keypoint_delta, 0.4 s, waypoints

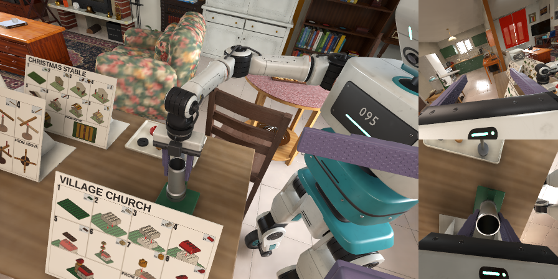R -28 546 433, 0 100 0, 98 0 -20, 53. L 99 119 92, -96 7 27, 28 19 94, 128. Base. Camera 727, 9 67 74, 99 -13 0

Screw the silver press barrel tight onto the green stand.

R500500500489500502511500498 B500500500
